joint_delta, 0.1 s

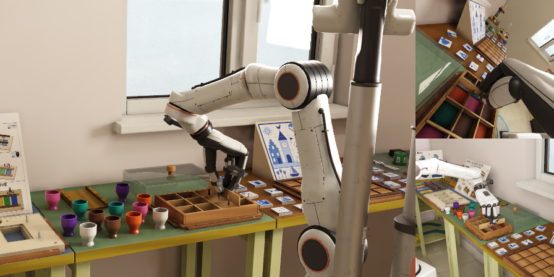R joints 7 12 99 -71 98 79, 537 -210 846, -6 -7 -100, -27 -96 8, 0, tips 22 55 176, 33 74 178, 9 73 178, -14 60 80, -31 59 72. Torso joints 281. Base. Camera -564 1143 1382, 64 -74 -22, -75 -66 4

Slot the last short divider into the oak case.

R498501502500499504500t503531487i498486494m498485492r500500500l501500500 B500500500
